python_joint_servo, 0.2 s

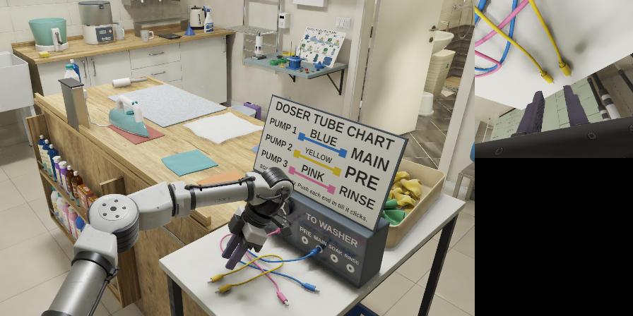R joints -68 106 101 68 -105 -116 -172, 651 367 74, -50 5 -87, -9 -100 0, 30. Torso joints 588. Camera 411 -353 736, 30 84 -45, 94 -34 0
arm.servo_j([-1.187, 1.849, 1.762, 1.189, -1.826, -2.020, -3.002])
arm.gripper.move(0.030)
torso.move(0.588)

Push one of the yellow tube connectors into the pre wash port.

arm.servo_j([-1.081, 2.104, 2.266, 1.185, -2.337, -1.773, -3.050])
